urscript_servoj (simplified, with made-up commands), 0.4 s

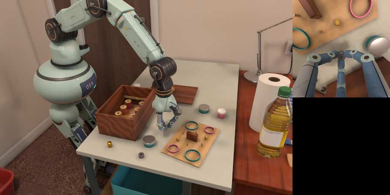R joints 20 57 71 3 47 137, 574 -218 836, 0 0 -100, -94 -35 0, 15, tips 0 -16 146, 14 8 146, -12 7 146. Torso joints 303. Base. Camera 794 -931 1426, -33 79 -52, 94 34 -7
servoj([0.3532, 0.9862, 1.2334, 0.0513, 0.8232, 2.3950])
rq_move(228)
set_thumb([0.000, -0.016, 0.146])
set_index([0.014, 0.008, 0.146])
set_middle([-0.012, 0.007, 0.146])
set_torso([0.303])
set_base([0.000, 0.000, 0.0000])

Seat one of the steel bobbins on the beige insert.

servoj([0.3243, 1.1324, 0.8466, 0.0453, 1.0589, 2.1759])
rq_move(255)
set_thumb([0.000, -0.001, 0.138])
set_index([-0.004, -0.002, 0.134])
set_middle([0.006, -0.003, 0.134])
